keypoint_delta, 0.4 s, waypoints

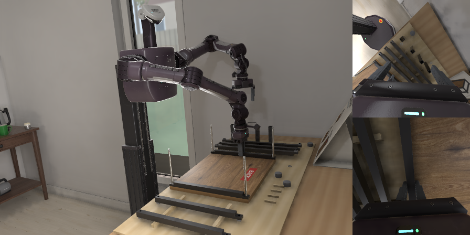R 287 524 1449, 0 100 0, -52 0 -86, 20. L 360 295 1697, 0 100 0, 97 0 24, 110. Base. Camera 564, -2 21 98, 100 9 0

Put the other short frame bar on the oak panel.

R500502500507500513492500489 L500500500 B500500500
